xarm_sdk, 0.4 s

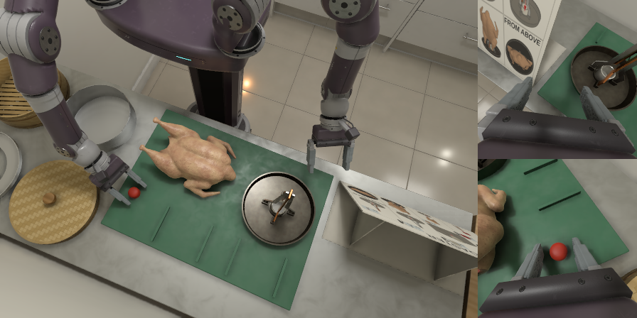R 493 29 30, 19 65 -74, 96 -27 0, 58. L 218 535 104, 63 32 -71, 46 -89 0, 94. Base. Camera 557 376 891, -31 -10 -94, -38 92 2
right.set_servo_cartesian([492.6, 29.0, 30.4, 179.6, -42.4, 74.6])
right.set_gripper_position(520)
left.set_servo_cartesian([217.7, 535.4, 103.9, 179.9, -44.8, 27.4])
left.set_gripper_position(846)
base.move(0.0, 0.0, 0.0)

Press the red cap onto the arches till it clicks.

right.set_servo_cartesian([492.3, 30.6, 29.6, 179.3, -42.1, 74.6])
right.set_gripper_position(42)
left.set_servo_cartesian([218.0, 535.8, 103.8, 179.9, -44.7, 27.4])
base.move(0.1, 0.0, 0.0)
